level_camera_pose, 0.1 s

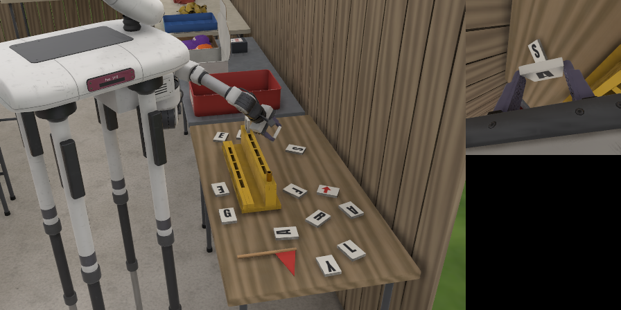R 152 943 1789, 53 75 38, -47 64 -61, 55. Base. Camera 1120, -1 51 86, 100 2 0
R538736697553575538453564439055 B500500500

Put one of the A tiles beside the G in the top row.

R529730702557576530476551417045
